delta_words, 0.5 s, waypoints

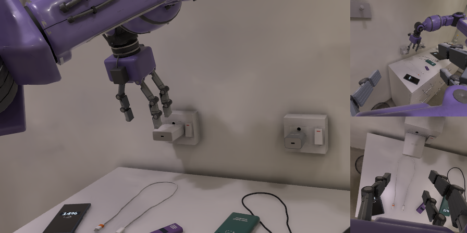R -99 258 1065, 12 97 23, 88 0 -47, 84. L -645 34 887, 91 20 37, 41 -27 -87, 128. Camera 475, -2 25 97, 100 10 0

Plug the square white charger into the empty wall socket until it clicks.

done
